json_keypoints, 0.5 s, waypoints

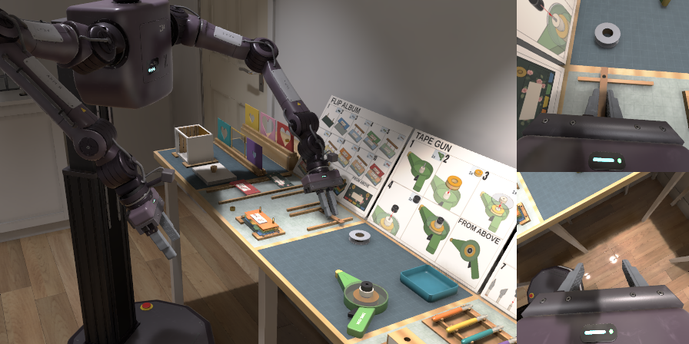R 372 -433 145, 47 17 -87, 35 -94 0, 71. L 632 85 20, 42 -44 -79, -72 -70 0, 14. Camera 899 -1435 771, -29 88 -38, 95 31 0
{"right": {"points": [316.4, -454.0, 249.1, 356.4, -390.4, 145.0, 388.1, -476.0, 144.9]}, "left": {"points": [581.1, 138.2, 115.3, 620.0, 73.8, 20.3, 644.0, 97.1, 20.3]}}

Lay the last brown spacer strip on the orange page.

{"left": {"points": [577.5, 136.0, 164.8, 617.2, 72.5, 69.8, 639.5, 94.1, 69.7]}}
